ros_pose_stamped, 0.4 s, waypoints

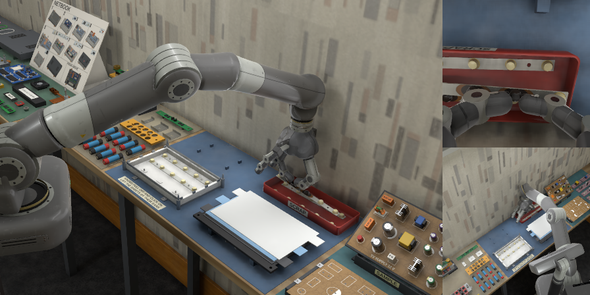R 768 101 49, -1 0 -100, -46 89 0, 6, tips 0 -17 159, 30 108 170, 0 13 159, -30 107 170. Base. Camera 222 -1080 899, 23 83 -50, 97 -25 3
pose: {position: {x: 0.7684, y: 0.1010, z: 0.0492}, orientation: {x: 0.237, y: -0.971, z: 0.000, w: 0.003}}
gripper: {position: 0.0064}
thumb: {thumb_x: 0.0000, thumb_y: -0.0166, thumb_z: 0.1585}
index: {index_x: 0.0303, index_y: 0.1078, index_z: 0.1699}
middle: {middle_x: 0.0000, middle_y: 0.0131, middle_z: 0.1592}
ring: {ring_x: -0.0303, ring_y: 0.1072, ring_z: 0.1697}
base: {forward: 0.0000, left: 0.0000, turn_left: 0.000}

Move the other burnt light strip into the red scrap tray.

pose: {position: {x: 0.7686, y: 0.1015, z: 0.0380}, orientation: {x: 0.237, y: -0.971, z: 0.000, w: 0.002}}
gripper: {position: 0.0000}
thumb: {thumb_x: 0.0000, thumb_y: -0.0136, thumb_z: 0.1576}
index: {index_x: 0.0303, index_y: 0.1098, index_z: 0.1679}
middle: {middle_x: 0.0000, middle_y: 0.0101, middle_z: 0.1574}
ring: {ring_x: -0.0303, ring_y: 0.1092, ring_z: 0.1687}
base: {forward: 0.0001, left: 0.0000, turn_left: 0.000}
